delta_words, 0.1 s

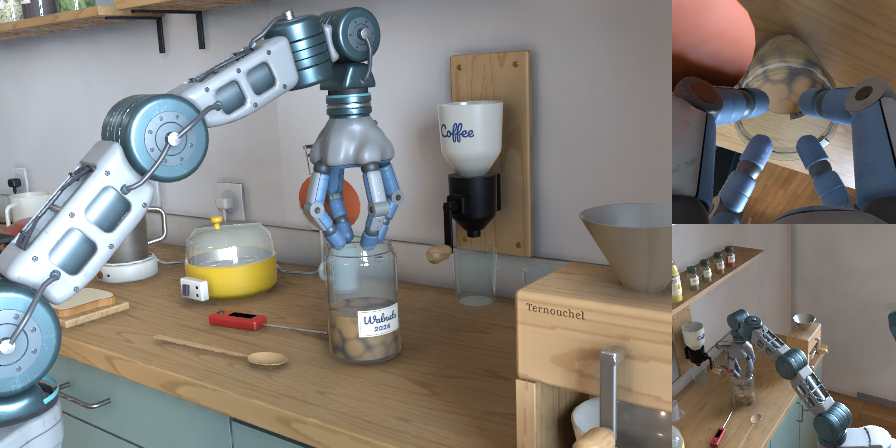R 14 220 1024, 0 100 0, 47 0 -88, 39, tips 0 -30 158, 29 0 158, 0 29 157, -28 0 157. Camera 389, -1 20 98, 100 6 0

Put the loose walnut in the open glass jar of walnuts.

R left 1 up 14 near 2 tipaway 1 tipright 1 open 5t500496500i504500500m500505501r491500502
